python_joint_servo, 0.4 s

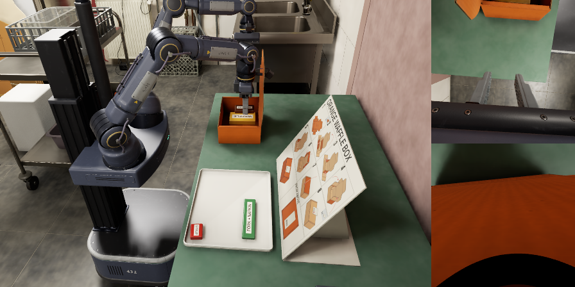R joints -38 50 -9 67 -11 75 34, 513 45 103, 0 0 -100, 2 -100 0, 44. L joints 14 25 2 66 -6 88 -102, 506 341 183, 0 -26 -96, -100 0 0, 36. Torso joints 379. Base. Camera 546 -1113 744, -11 81 -57, 99 11 -4
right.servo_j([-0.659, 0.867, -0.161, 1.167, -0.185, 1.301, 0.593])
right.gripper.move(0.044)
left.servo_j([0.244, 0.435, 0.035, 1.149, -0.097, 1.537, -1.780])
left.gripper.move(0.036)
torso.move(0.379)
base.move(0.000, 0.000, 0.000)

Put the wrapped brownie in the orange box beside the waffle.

right.servo_j([-0.637, 0.919, -0.166, 1.245, -0.188, 1.168, 0.606])
right.gripper.move(0.034)
